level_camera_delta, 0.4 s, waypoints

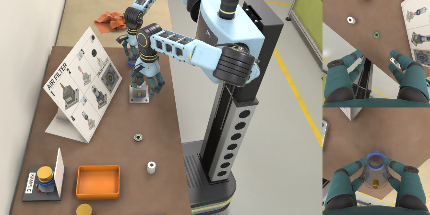R -56 1038 1364, 1 100 0, -60 0 80, 32, tips 19 -25 130, 19 23 130, -19 23 130, -19 -25 130. L 15 832 905, 0 100 0, -76 0 65, 60, tips 19 38 131, 19 -38 131, -19 -38 131, -19 38 131. Base. Camera 1109, 6 72 70, 100 -8 0

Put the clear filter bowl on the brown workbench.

R501519500500499501485t499515496i501474489m501474490r501527489 L500500500500500500499t500500500i500500501m500500501r500500500 B500500500
